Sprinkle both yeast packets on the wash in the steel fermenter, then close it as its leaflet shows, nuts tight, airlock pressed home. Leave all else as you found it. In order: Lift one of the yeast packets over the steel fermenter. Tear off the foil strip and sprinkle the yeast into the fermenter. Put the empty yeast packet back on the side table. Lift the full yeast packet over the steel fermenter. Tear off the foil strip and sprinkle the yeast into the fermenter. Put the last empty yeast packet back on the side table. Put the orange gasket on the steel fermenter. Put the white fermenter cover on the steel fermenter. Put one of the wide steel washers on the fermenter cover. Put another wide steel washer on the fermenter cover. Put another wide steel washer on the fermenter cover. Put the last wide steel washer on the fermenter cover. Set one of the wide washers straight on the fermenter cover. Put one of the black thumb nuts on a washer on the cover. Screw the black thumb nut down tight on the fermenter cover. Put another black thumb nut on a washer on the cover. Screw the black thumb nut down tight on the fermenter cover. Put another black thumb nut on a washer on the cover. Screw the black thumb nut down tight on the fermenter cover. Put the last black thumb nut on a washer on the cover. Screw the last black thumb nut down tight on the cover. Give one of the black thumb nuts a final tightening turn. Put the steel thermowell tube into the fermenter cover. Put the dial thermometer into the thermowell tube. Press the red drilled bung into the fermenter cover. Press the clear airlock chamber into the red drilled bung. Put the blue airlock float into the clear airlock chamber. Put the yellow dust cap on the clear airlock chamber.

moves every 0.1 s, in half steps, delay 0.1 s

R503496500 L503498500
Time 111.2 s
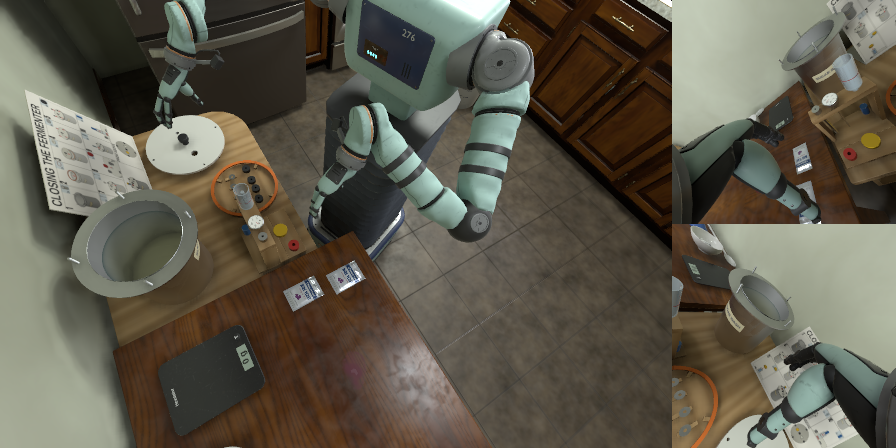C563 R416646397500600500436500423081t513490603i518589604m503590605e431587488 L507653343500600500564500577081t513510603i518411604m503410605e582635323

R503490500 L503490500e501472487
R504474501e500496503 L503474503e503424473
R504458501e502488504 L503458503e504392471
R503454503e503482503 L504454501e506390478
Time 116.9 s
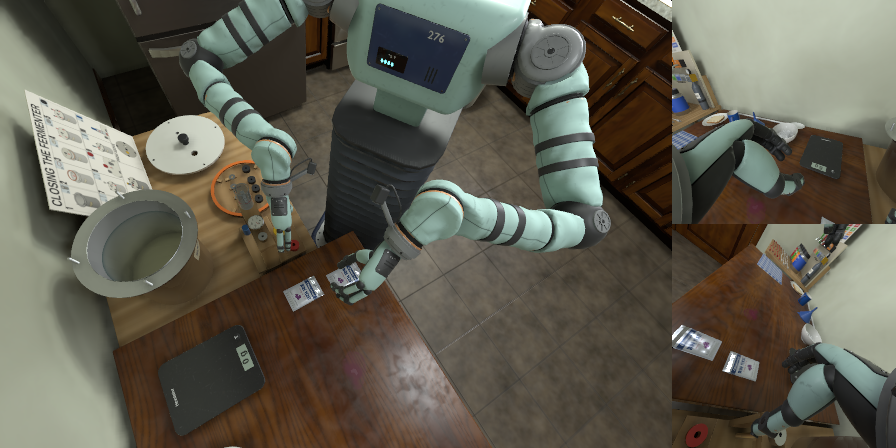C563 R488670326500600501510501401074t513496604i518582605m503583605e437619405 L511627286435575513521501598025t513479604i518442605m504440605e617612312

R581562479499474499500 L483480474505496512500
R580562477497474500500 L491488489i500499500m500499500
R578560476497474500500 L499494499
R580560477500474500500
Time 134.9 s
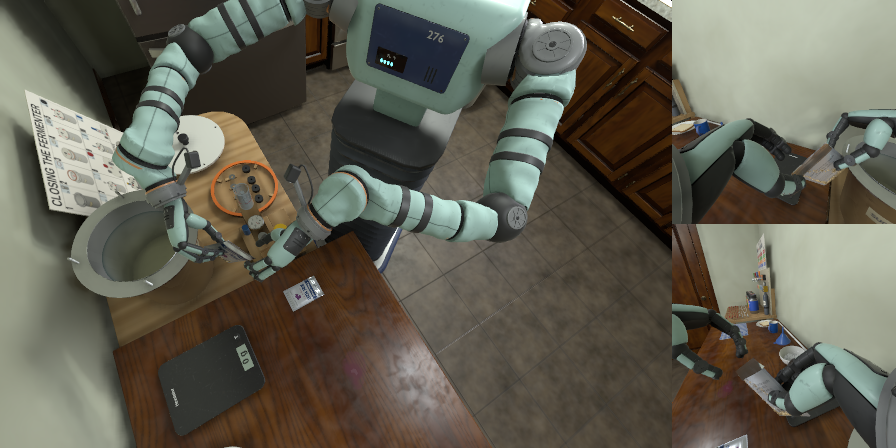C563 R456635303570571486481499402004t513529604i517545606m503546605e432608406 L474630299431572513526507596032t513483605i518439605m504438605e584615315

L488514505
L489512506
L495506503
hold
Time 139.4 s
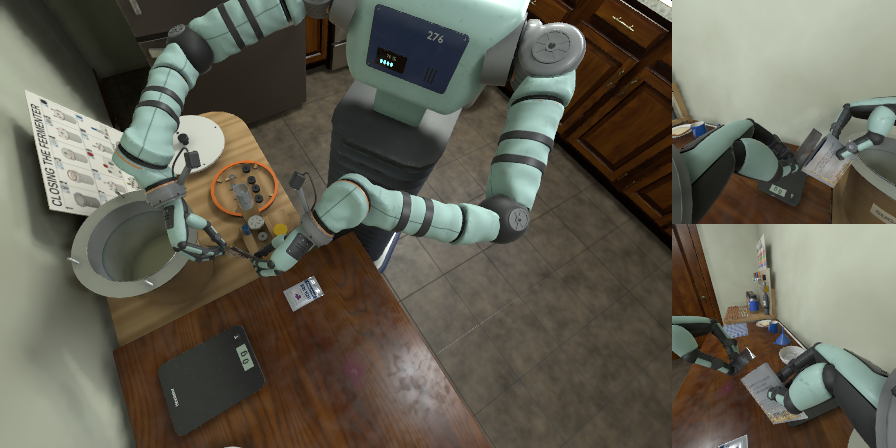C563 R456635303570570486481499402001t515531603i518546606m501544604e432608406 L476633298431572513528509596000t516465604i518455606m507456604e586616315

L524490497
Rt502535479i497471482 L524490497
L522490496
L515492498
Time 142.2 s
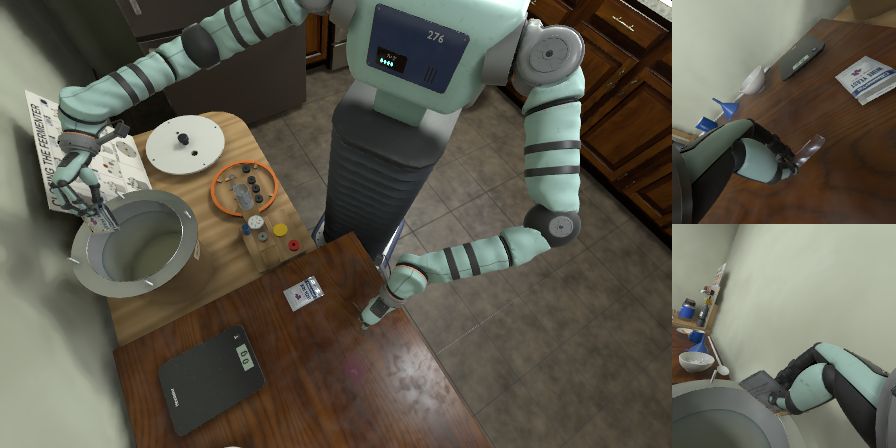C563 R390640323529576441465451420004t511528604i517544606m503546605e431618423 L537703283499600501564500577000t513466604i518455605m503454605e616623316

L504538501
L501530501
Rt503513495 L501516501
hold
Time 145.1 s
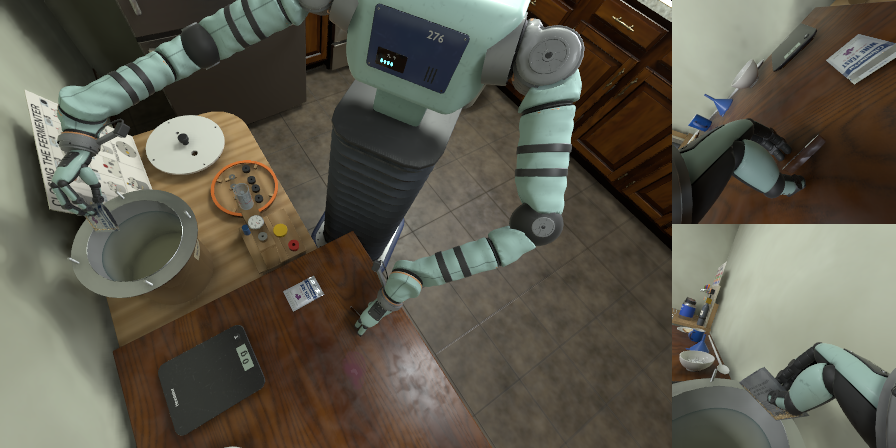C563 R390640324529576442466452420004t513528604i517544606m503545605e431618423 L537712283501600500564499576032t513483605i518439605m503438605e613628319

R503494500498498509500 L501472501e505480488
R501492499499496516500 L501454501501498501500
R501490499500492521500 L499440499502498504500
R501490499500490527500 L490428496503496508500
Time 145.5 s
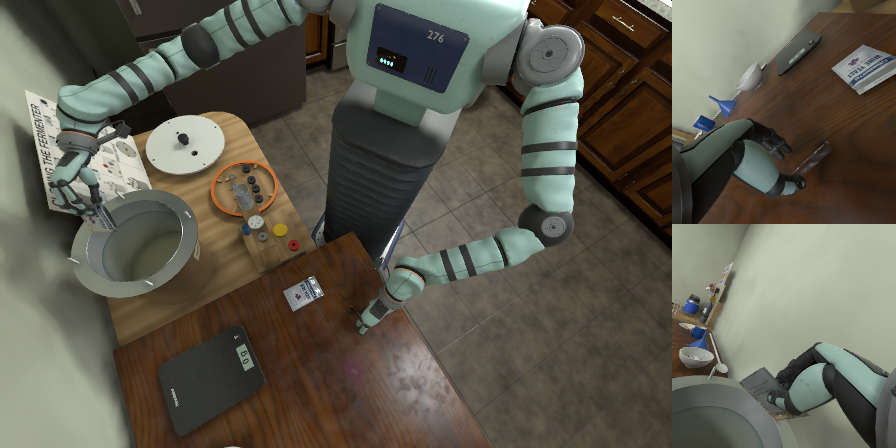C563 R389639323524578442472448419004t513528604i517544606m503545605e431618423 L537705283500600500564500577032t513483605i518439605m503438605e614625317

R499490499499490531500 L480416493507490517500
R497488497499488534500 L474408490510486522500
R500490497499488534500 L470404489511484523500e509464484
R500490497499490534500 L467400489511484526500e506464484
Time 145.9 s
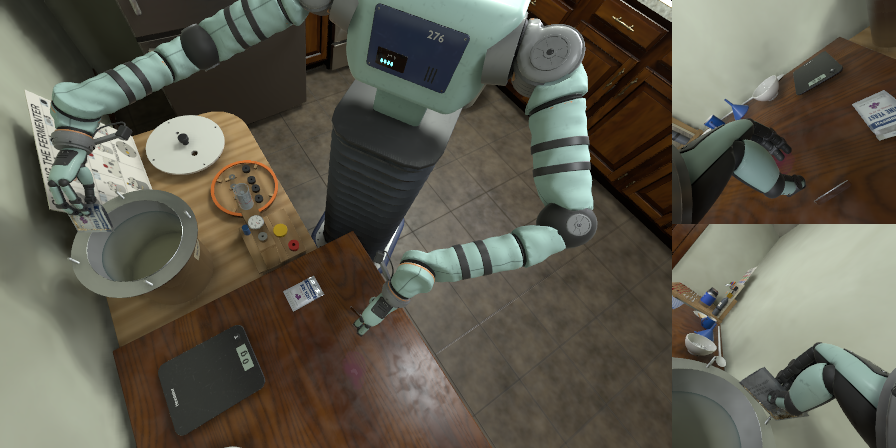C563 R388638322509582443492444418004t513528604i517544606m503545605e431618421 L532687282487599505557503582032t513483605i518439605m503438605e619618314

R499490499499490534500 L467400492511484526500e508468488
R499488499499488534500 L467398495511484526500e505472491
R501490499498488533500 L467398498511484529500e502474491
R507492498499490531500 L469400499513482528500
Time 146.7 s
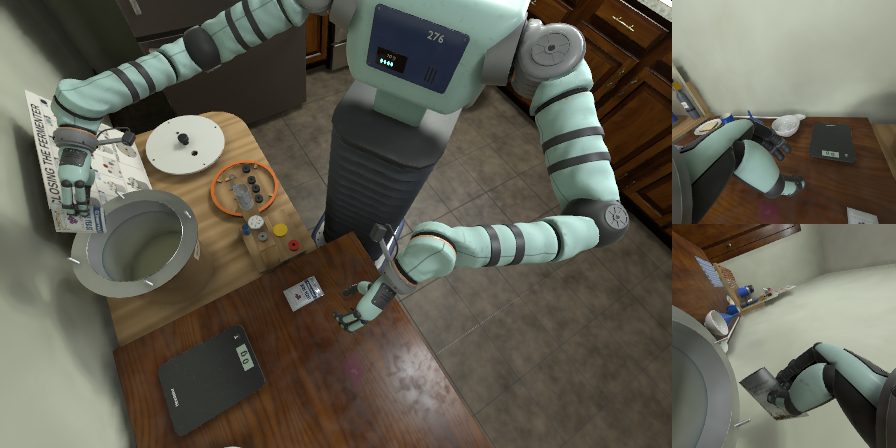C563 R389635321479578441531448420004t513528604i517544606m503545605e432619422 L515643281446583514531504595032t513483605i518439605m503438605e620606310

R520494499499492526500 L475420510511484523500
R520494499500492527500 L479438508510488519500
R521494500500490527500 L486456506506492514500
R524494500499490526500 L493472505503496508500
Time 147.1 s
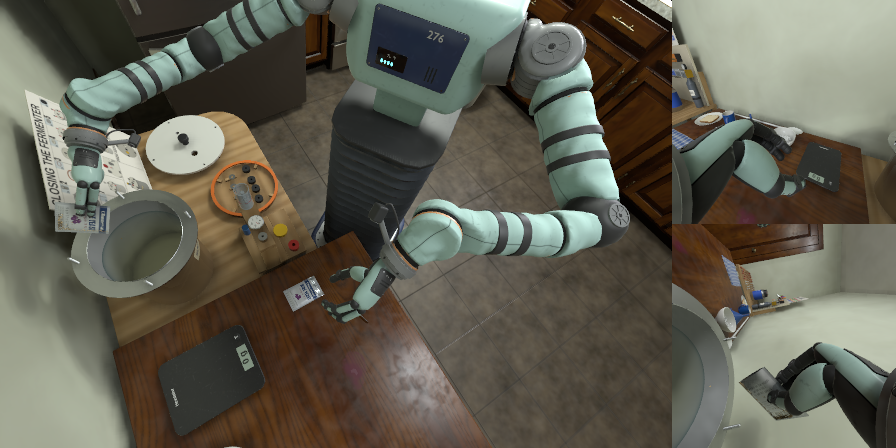C563 R392635321468572439546456423004t513528604i517544606m503545605e432621425 L509627282432572514521500598032t513483605i518439605m503438605e618604309

R526494501499490526500
R526494501500490527500e499502513
R526492501500492527500 Le499492499
R524494500499492526500
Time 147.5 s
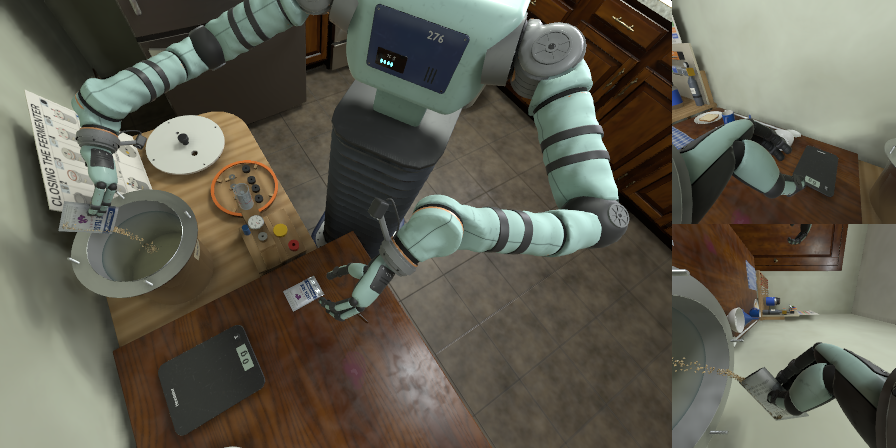C563 R397634320457564436561468428004t513528604i517544606m503545605e433622429 L508625283430570514520500598032t513483605i518439605m503438605e617603309

R524494500499490526500
R523496502499490528500
R517498502500490530500
R514498502499490531500
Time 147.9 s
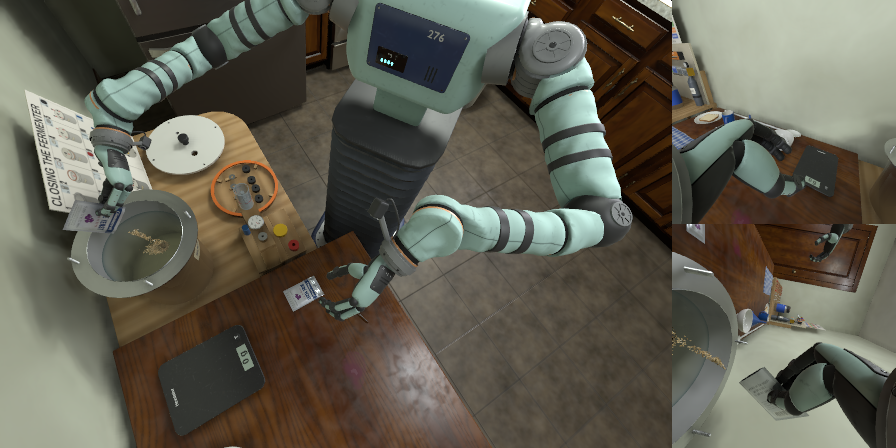C563 R401633320450554432570480432004t513528604i517544606m503545605e433623431 L508625283430570514520500598032t513483605i518439605m503438605e617603309

R514496502498490533500
R511498502499490531500
R509498502502490528500
R507498501501492523500
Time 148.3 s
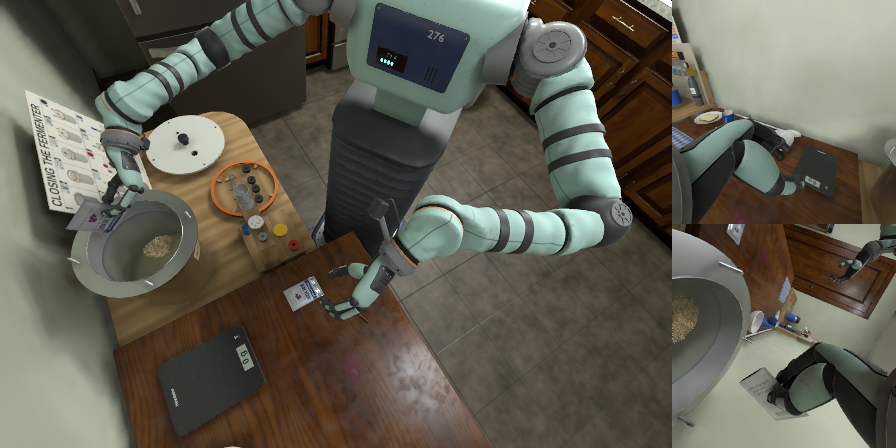C563 R403633320444541428578497438004t513528604i517544606m503545605e434625432 L508625283430570514520500598032t513483605i518439605m503438605e617603309

R506496503499494516500
R506490503499496510500
R504482501
hold
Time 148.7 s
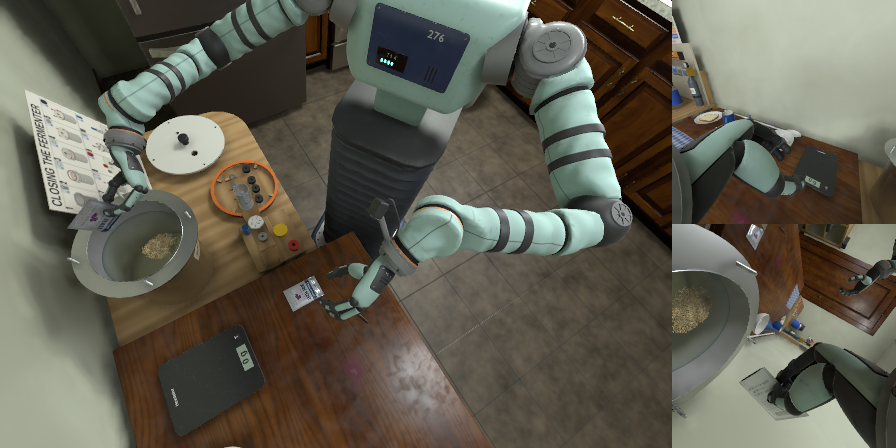C563 R404632320443535426581506441004t513528604i517544606m503545605e434625433 L508625283430570514520500598032t513483605i518439605m503438605e617603309

R501502501
hold
R501490501
R501488501
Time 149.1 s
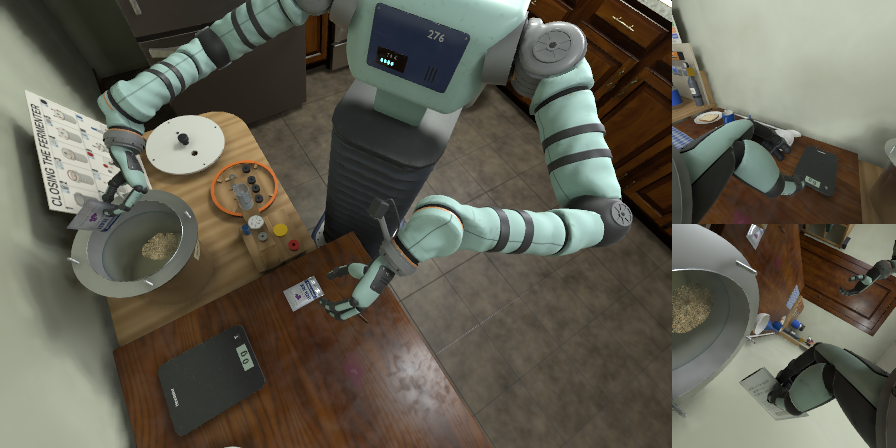C563 R403632320443535426581506441004t513528604i517544606m503545605e434625433 L508625283430570514520500598032t513483605i518439605m503438605e617603309

R503502503
R504510501
hold
hold
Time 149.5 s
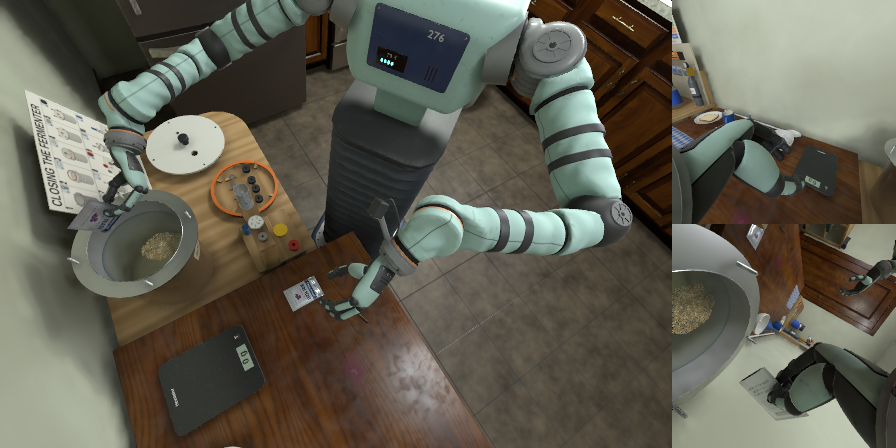C563 R404633320443535426581506441004t513528604i517544606m503545605e435626433 L508625283430570514520500598032t513483605i518439605m503438605e617603309

hold
hold
Rt502514495i500492497
hold
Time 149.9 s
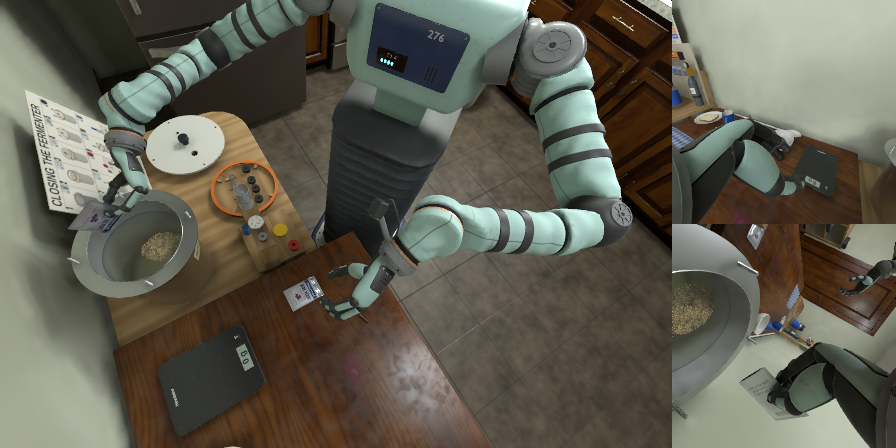C563 R404633320443535426581506441004t513528604i517544606m503545605e435626433 L508625283430570514520500598032t513483605i518439605m503438605e617603309

hold
hold
hold
hold
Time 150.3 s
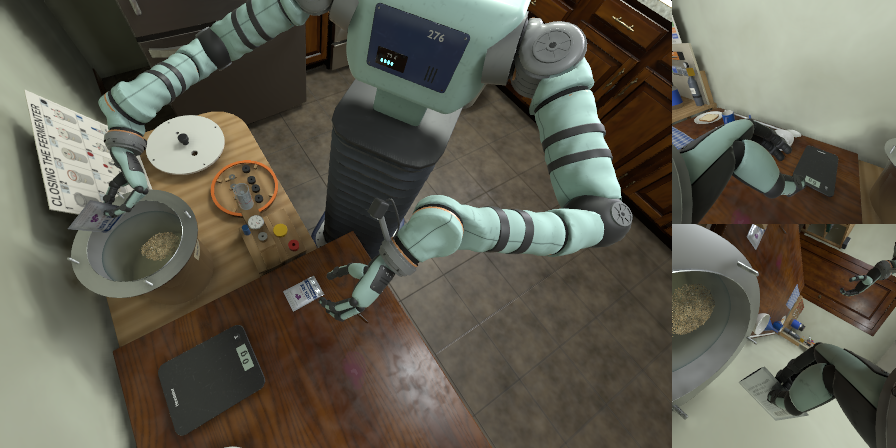C563 R404633320443535426581506441004t513529604i518545606m503545605e435626433 L508625283430570514520500598032t513483605i518439605m503438605e617603309

hold
R518494500501502496500
R538488499502502491500
R562482499503500484500
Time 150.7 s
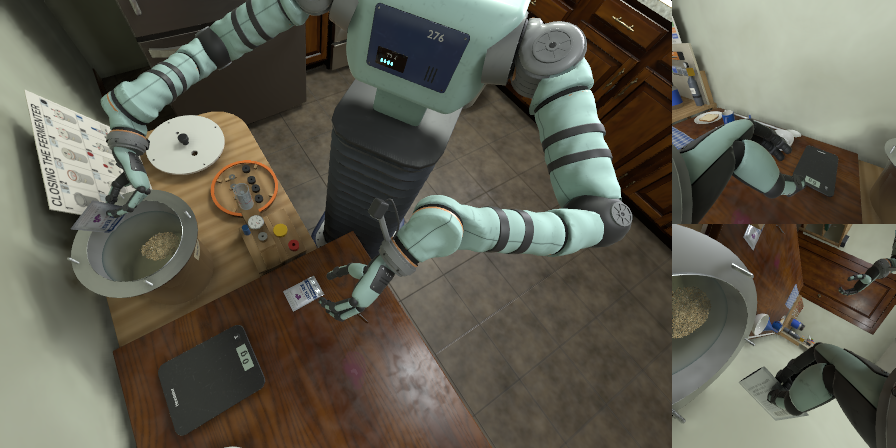C563 R406633320443537427580504440004t513529604i518545606m503545605e434626433 L508625283430570514520500598032t513483605i518439605m503438605e617603309

R581478497506500478500
R595476496507500474500
R603474496507502471500
R607480494508504470500e509514478
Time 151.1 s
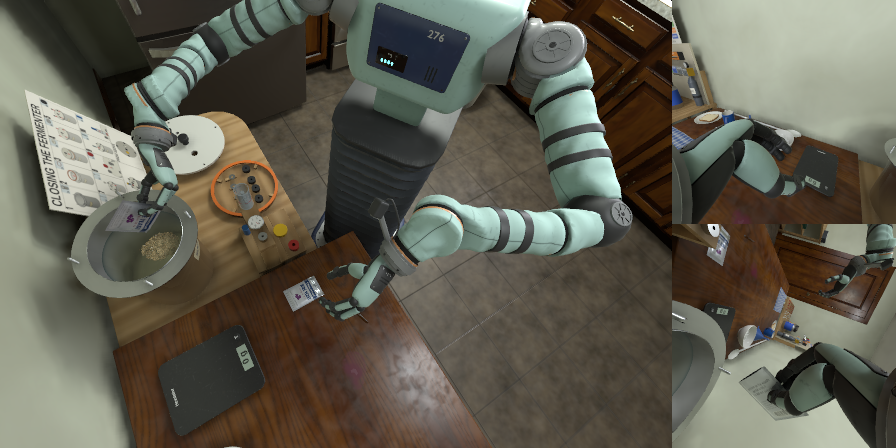C563 R424629319450549429579494440004t513529604i518545606m503545605e433624434 L508625283430570514520500598032t513483605i518439605m503438605e617603309

R607486491507506468500e517526469
R609496490507510468500e525536463
R609508490507514468500e536546457
R604518489507518471500e550556453
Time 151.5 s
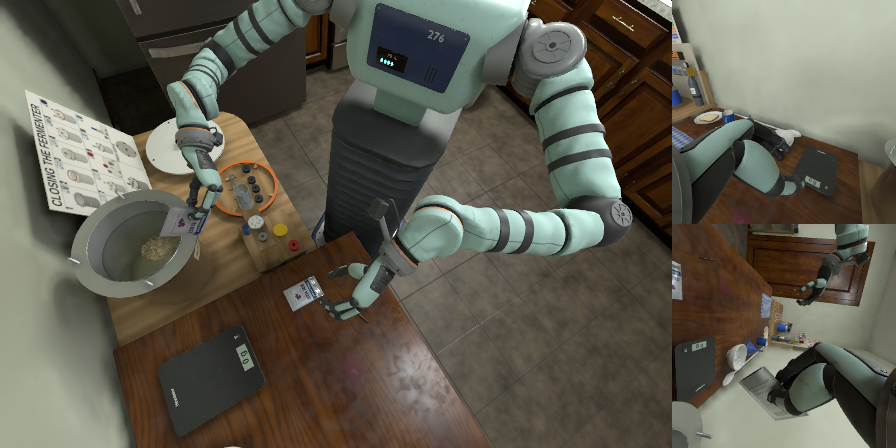C563 R448628318458564435572479434004t513529604i518545606m503545605e437629428 L508625282430570514520500598032t513483605i518439605m503438605e617603309

R600524488506520473500e563560451
R597530488506522473500e575562455
R594538488507524474500
R593546487507520474500
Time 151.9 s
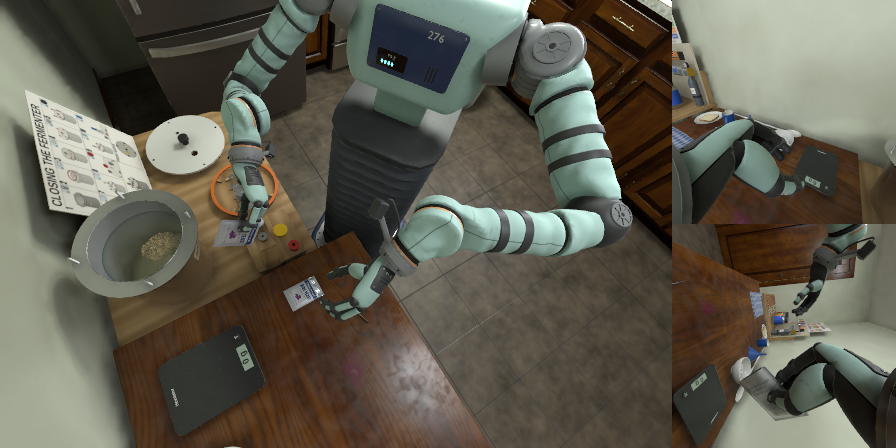C563 R469635315463575445555470422004t513529604i518545606m503545605e450642418 L508625282430570514520500598032t513483605i518439605m503438605e617603309

R591552488507516474500
R586558491509510475500
R582562493509504478500 L500496503
R578568494509496478500
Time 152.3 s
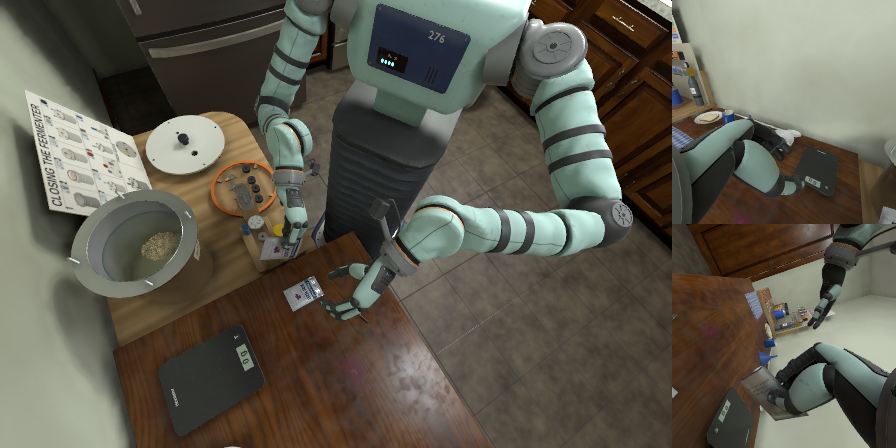C563 R489648312473584453540466415004t513529604i518545606m503545605e469652413 L508625282430570514520500598032t513483605i518439605m503438605e617603309

R573572493509492478500
R569576495509488478500
R565576497507484480500e491496498
R564578498507482480500e483492492
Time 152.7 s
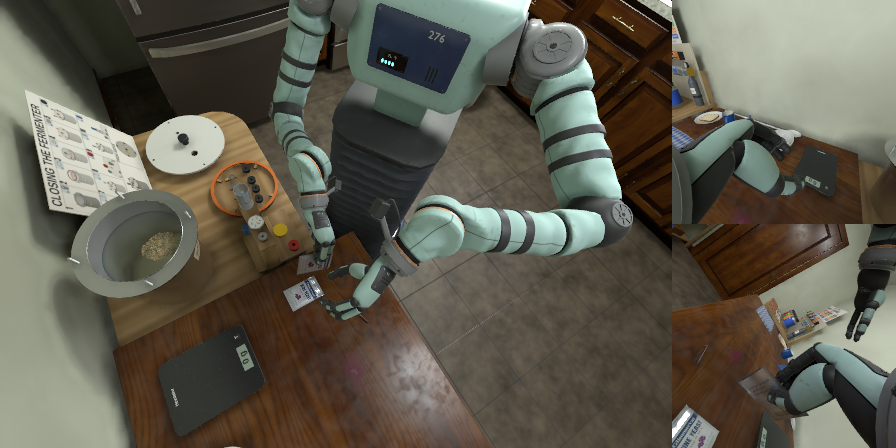C563 R508667310492591458541465416004t513529604i518545606m503545605e477656413 L508625282430570514520500598032t513483605i518439605m503438605e617603309

R562580497509482481500
R561580495509482481500
R558576495506482481500
R545564498506486484500
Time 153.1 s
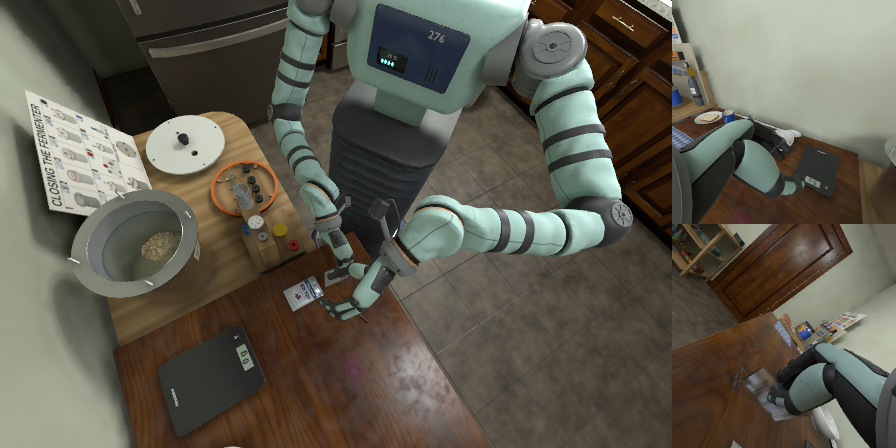C563 R520683309507593464546465419003t513529604i518545606m503545605e477655411 L508625282430570514520500598032t513483605i518439605m503438605e617603309

R533554500505490488500
R518548500501494493500
R506544500
R500538503
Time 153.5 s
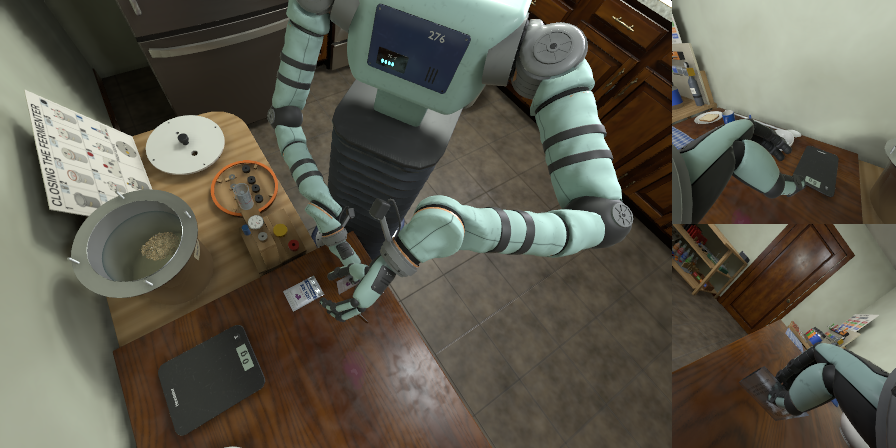C563 R527696309516593467549463421003t513529604i518545606m503545605e478654407 L508625282430570514520500598032t513483605i518439605m503438605e617603309

R500528503
R500514503
R499502501
hold
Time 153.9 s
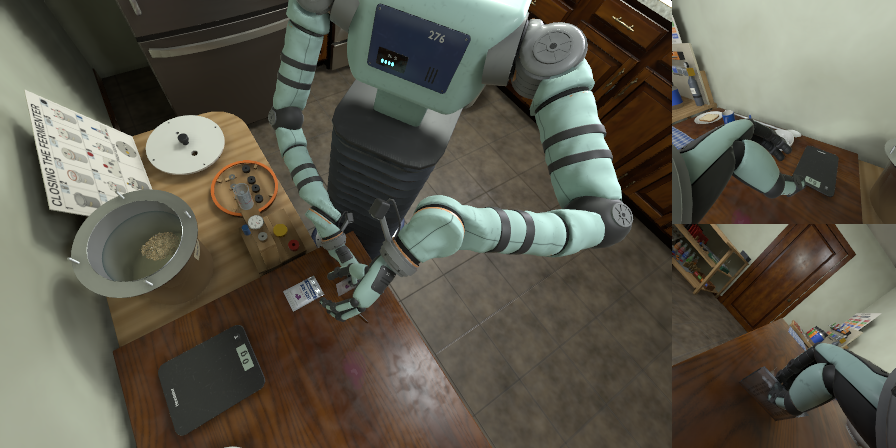C563 R527702309517593467549463421003t513529604i518545606m503545605e479654406 L508625282430570514520500598032t513483605i518439605m503438605e617603309

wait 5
R499498504
hold
R499496501
hold
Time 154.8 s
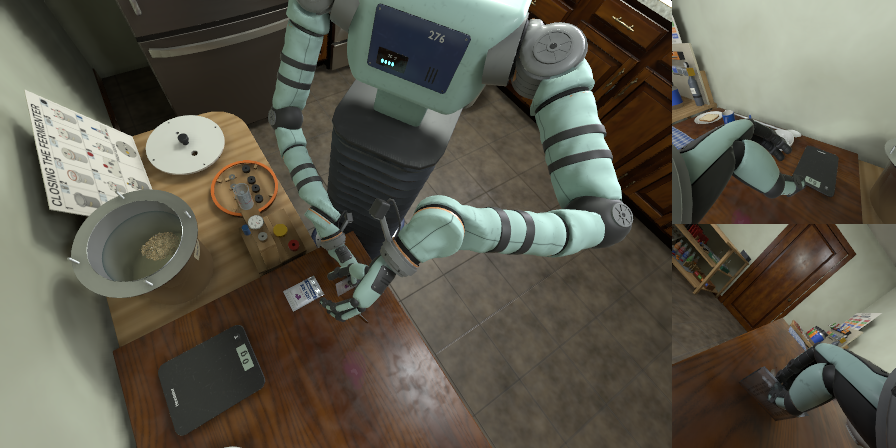C563 R527702309517593467549463421003t513529604i518545606m503545605e479654406 L508625282430570514520500598032t513483605i518439605m503438605e617603309

Rt501507498i499496498m500497498
Rt501500500i500499500m500499500
Rt500499500i500501500m500501500
Rt500498500i500501500m500502500
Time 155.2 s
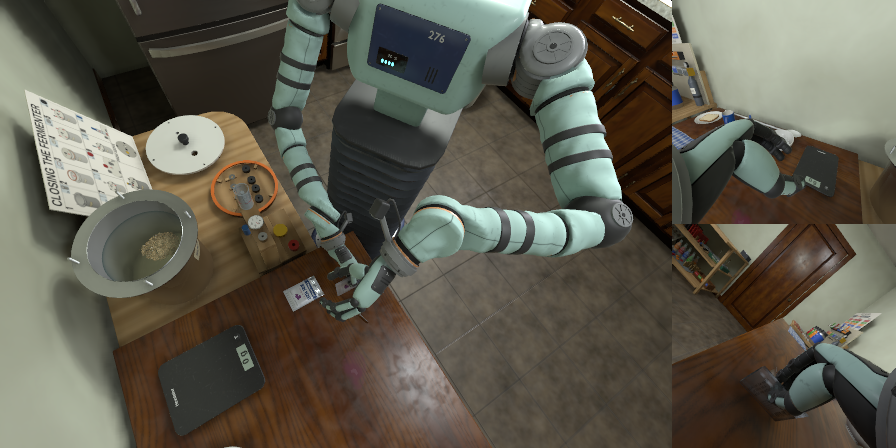C563 R527702309517593467549463421005t513528604i518546606m503545605e478653406 L508625282430570514520500598032t513483605i518439605m503438605e617603309

Ri500502500m500503500
Rt500498500i500503500m500503500
Rt499492500i500512499m500510500
Rt499489500i500515499m500514500
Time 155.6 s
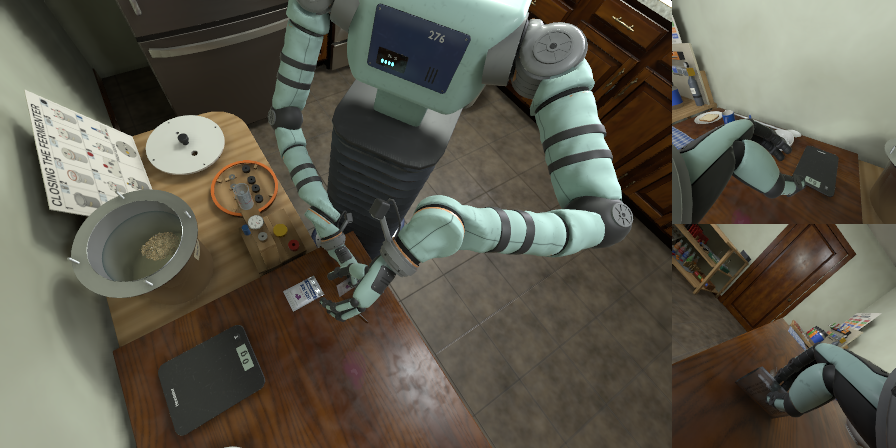C563 R527702309517593467549463421009t513526604i518548606m503548605e478653406 L508625282430570514520500598032t513483605i518439605m503438605e617603309

Rt500492500i500512499
Rt500497500
Rm500502500
hold
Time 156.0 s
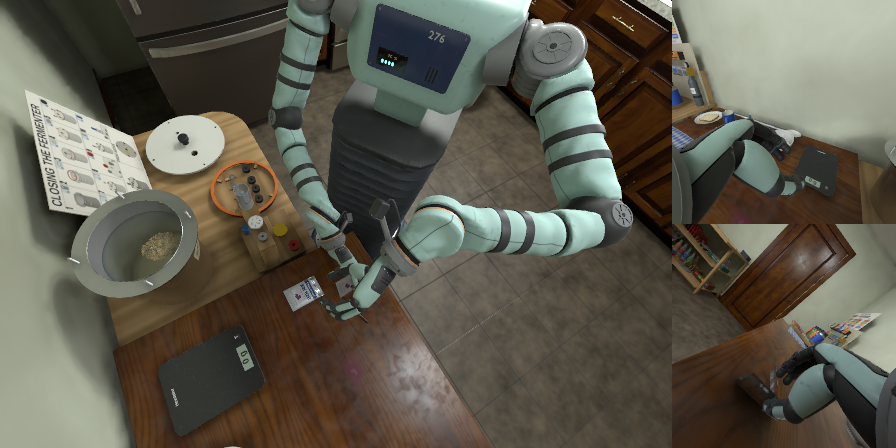C563 R527702309517593467549463421032t513517604i518561605m503561605e478653406 L508625282430570514520500598032t513483605i518439605m503438605e617603309

hold
hold
hold
R494496513t500496500i499503500m500504500
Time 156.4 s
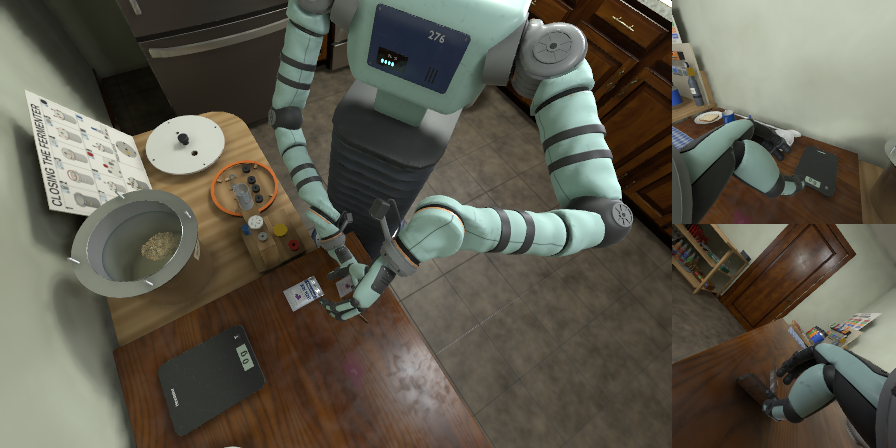C563 R527702309517593467549463421032t513517604i518562605m503562605e478653406 L508625282430570514520500598032t513483605i518439605m503438605e617603309

R490496523t500491500i499509500m500509500
R486498528t500486500i500514500m500514500
R484496526t500483500i500517500m500517500
R486482525t500487500
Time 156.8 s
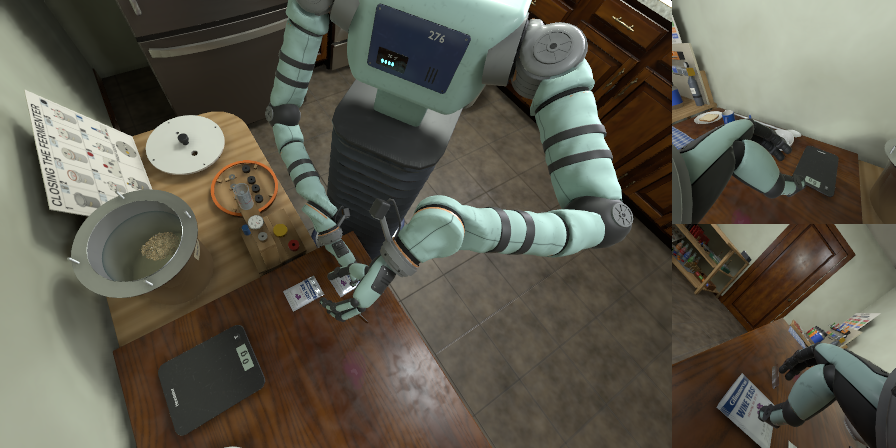C563 R524701314516593467549463421059t513504605i518576605m503575605e476655411 L508625282430570514520500598032t513483605i518439605m503438605e617603309

R488468522t500492500i500507500
R491452510501500501500
R489446501504500501500
R466470481513502506500
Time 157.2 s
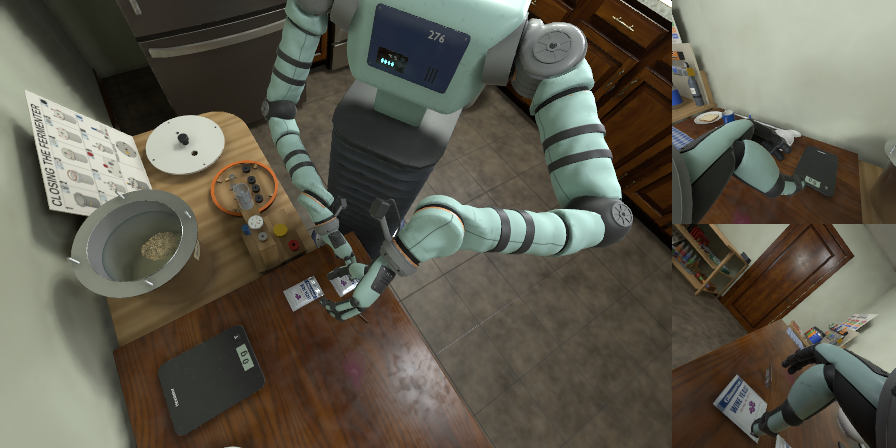C563 R522694316516593468549464420074t513496605i518583605m503582605e473655415 L508625282430570514520500598032t513483605i518439605m503438605e617603309

R443502462523502510500
R427520453529502513500
R418526453528502514500
R424522462525502514500
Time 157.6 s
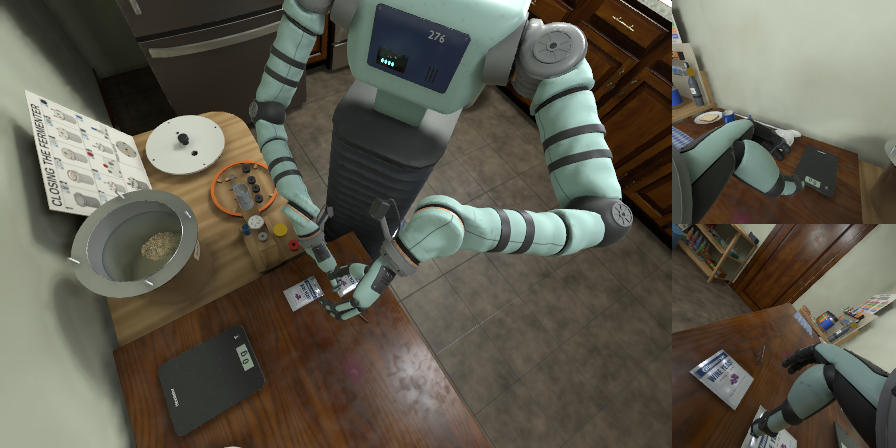C563 R509695308508598484550482415074t513496605i518583605m503582605e467648404 L508625282430570514520500598032t513483605i518439605m503438605e617603309

R435516471522502512500
R452510481515500508500
R470506489509500505500
R486502495504500504500
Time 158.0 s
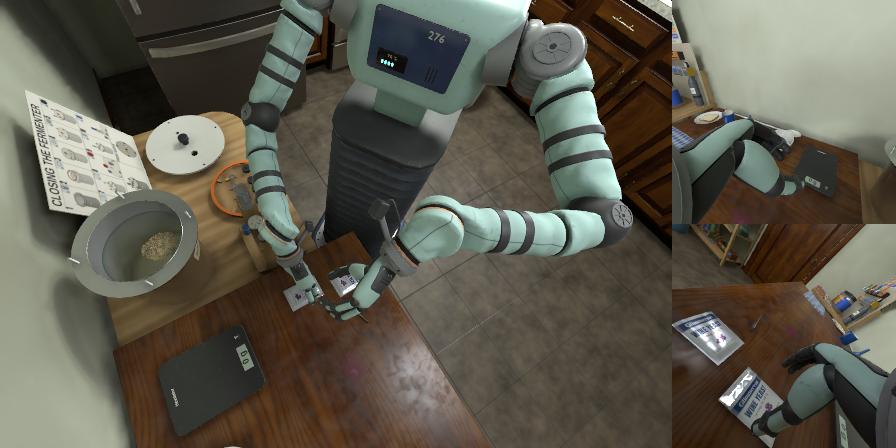C563 R495700302501600499550499413074t513496605i518583605m503582605e466639391 L508625282430570514520500598032t513483605i518439605m503438605e617603309

R496498499
hold
R500496503500500500500
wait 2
R500514500
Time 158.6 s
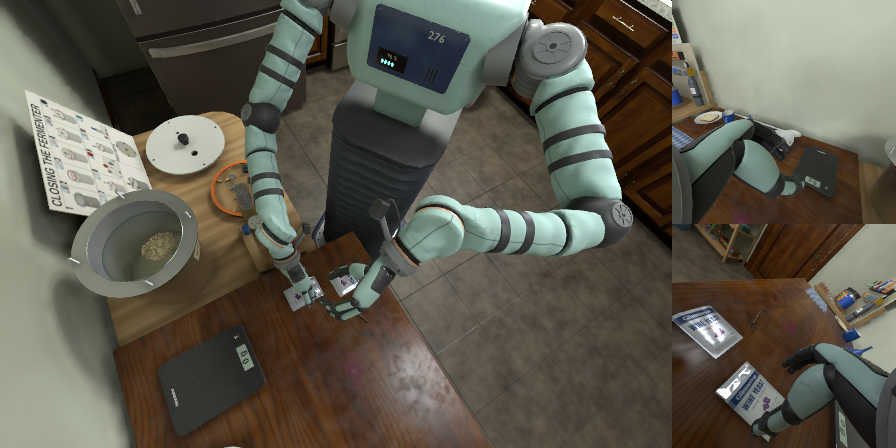C563 R494700302500600500550500414074t513496605i518583605m503582605e466638390 L508625282430570514520500598032t513483605i518439605m503438605e617603309

R500532500
R500538500
R500534500
R499530501
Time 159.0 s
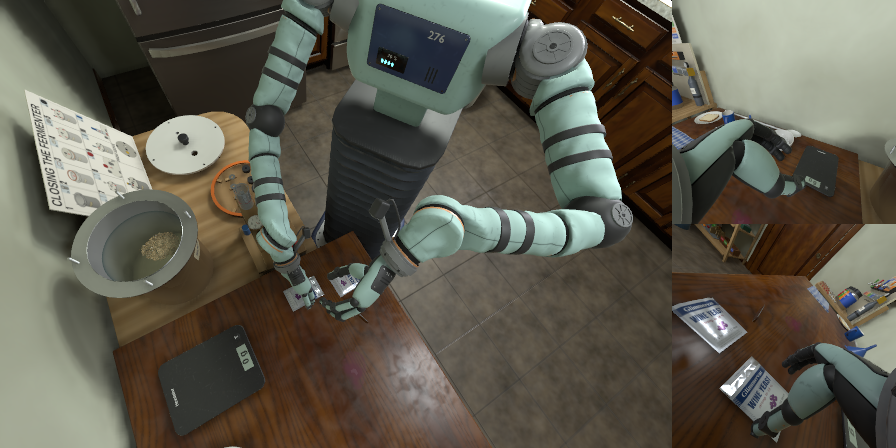C563 R494706301500600500550500414074t513496605i518583605m503582605e470639389 L508625282430570514520500598032t513483605i518439605m503438605e617603309

R500526503
hold
R500500503
hold
